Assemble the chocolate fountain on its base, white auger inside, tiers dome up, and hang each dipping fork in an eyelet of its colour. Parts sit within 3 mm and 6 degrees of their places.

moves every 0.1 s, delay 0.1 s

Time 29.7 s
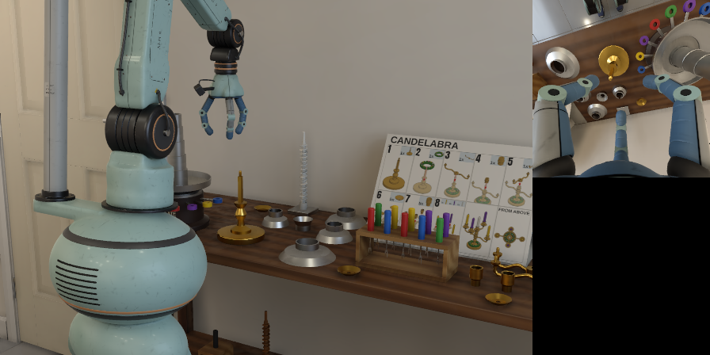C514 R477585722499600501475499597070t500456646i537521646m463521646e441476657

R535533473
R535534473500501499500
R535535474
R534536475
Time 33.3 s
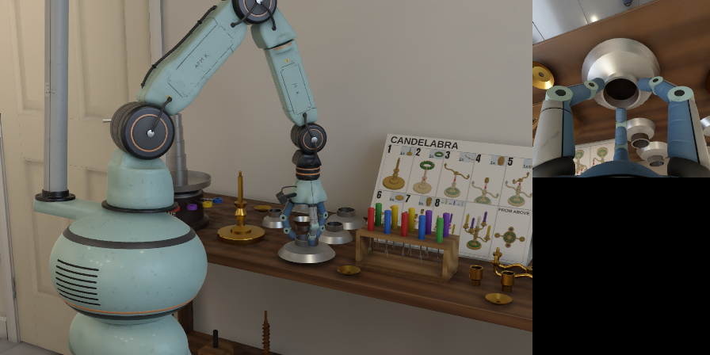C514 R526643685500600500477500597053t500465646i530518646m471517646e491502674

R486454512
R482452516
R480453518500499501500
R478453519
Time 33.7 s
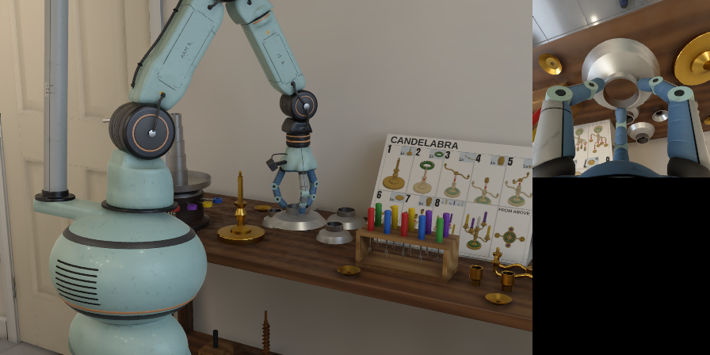C514 R519621691501600500477500597053t500465646i530518646m471517646e475489670

R477454520
R475455522
R474458522
R472459523500499501500
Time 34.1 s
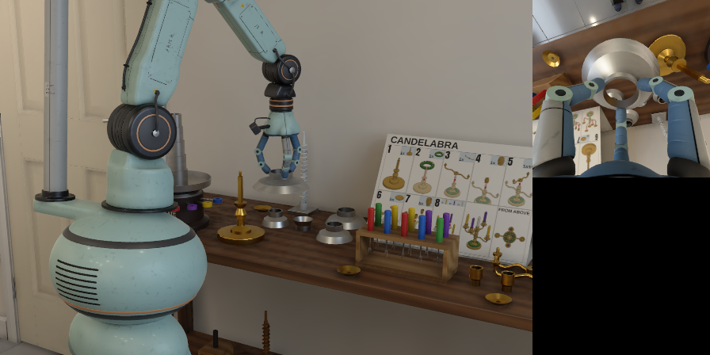C514 R509601700500600500476500597053t500465646i530518646m471517646e457481665

R471460525
R470462526
R468464527
R467465528500499500500
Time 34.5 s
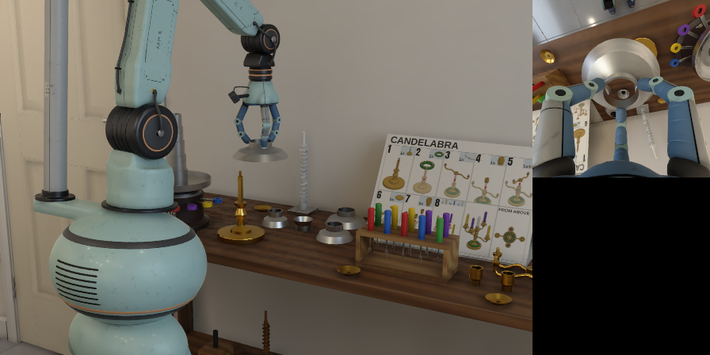C514 R495584711500600500476500597053t500465646i530518646m471517646e445477658

R466467528
R464470530
R462473531
R461476531
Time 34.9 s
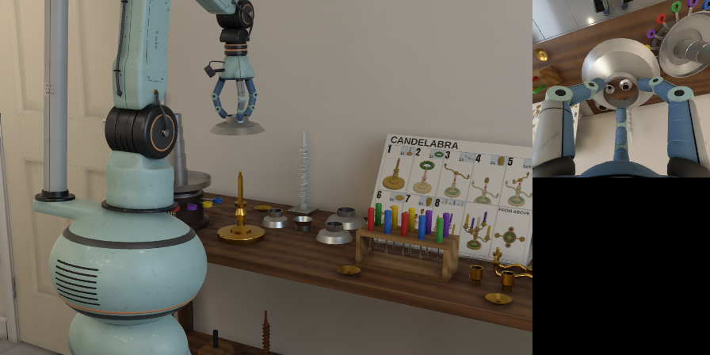C514 R480570723501600500475501597053t500465646i530518646m471517646e439476653

R460479532500499501500
R459484533
R457488534501499501500
R456492534i486490495
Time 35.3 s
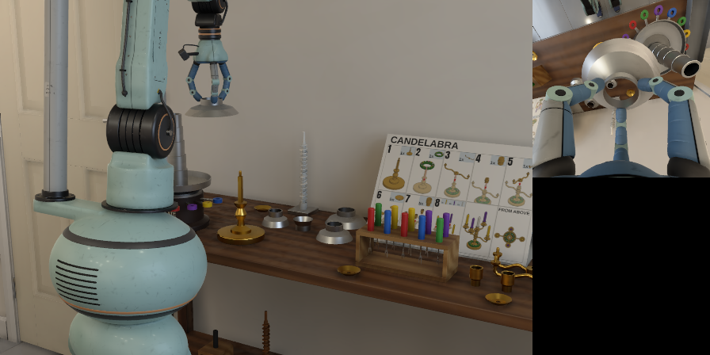C514 R462562737501600499474501597053t500465646i530518646m471517646e439476656

R455497534
R459502531
R465507527500499501500
R474507520
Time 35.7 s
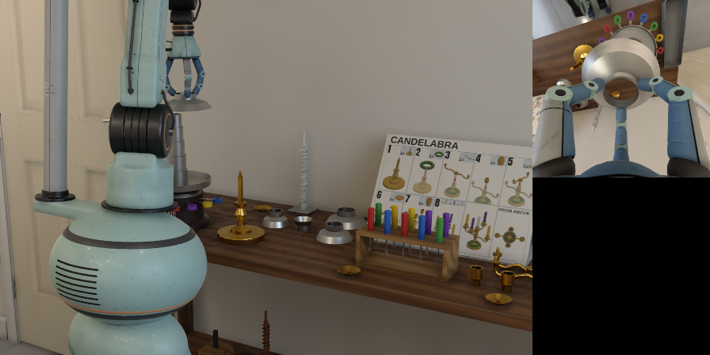C514 R446560749501600500474500597053t500465646i530517646m471517646e439478665

R485505511
R494502504
hold
hold
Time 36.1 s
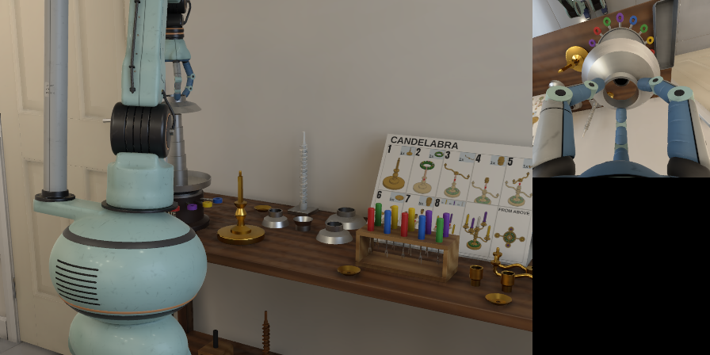C514 R438563755500600500473500596053t500465646i530517646m471517646e438479670

hold
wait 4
R500503500
R500508500
R500517500
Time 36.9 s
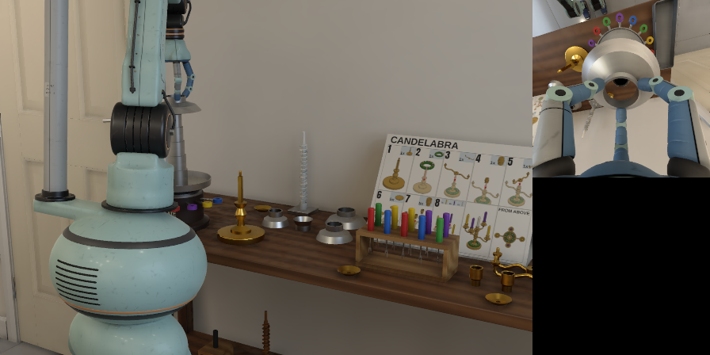C514 R438563755500600500473500596053t500465646i530517646m471517646e438479670

R500527501
R500535500
R499539500
R499541500
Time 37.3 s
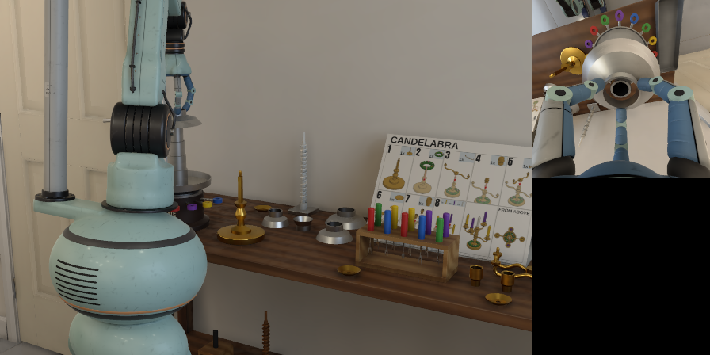C514 R438575755500600500473500596053t500465646i530517646m471517646e438480674

R500540500
R500537500
R500532500
R500520500
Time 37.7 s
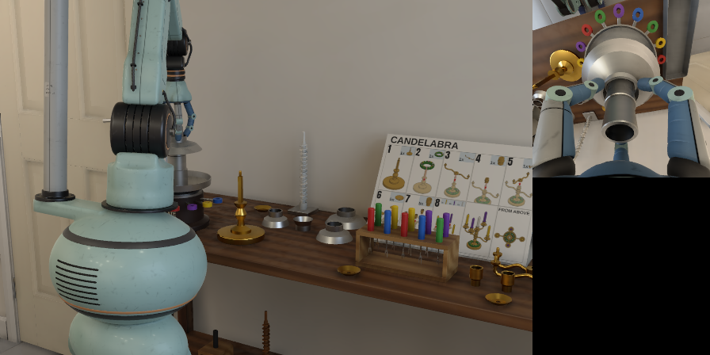C514 R438593755500600500473500596053t500465646i530517646m471517646e438483682

R500510500
hold
hold
hold
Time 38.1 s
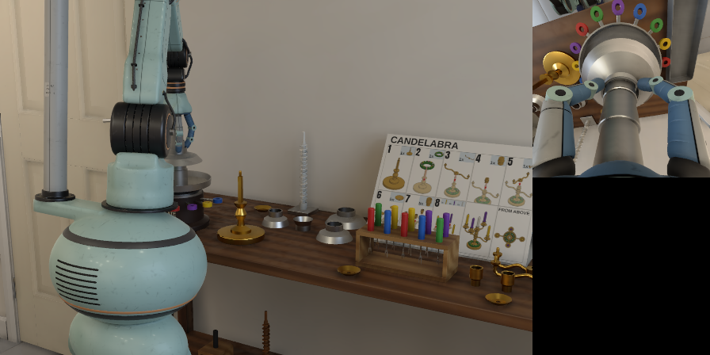C514 R438599755500600500473500596053t500465646i530517646m471517646e438485685

R500500500
Rt500509498i489493497m510493497
Rt500503499i496497499m504498499
Rt500499500i501500500m499501500
Rt500497500i503502500m497502500
Rt500495500i504503500m496502500
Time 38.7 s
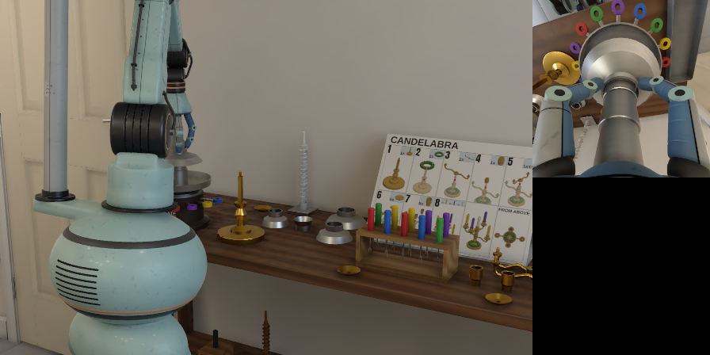C514 R438599755500600500473500596056t500463646i531518646m470518646e438485685

Ri504503500m495503500
Ri503502500m496502500
hold
Rt500499500
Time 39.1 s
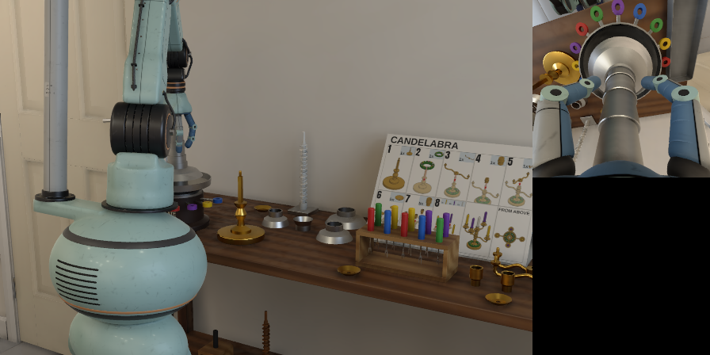C514 R438599755500600500473500596065t500459646i535520646m465520646e438485685

hold
R500499500
R500496500
R500492500
R500481500
R500469500
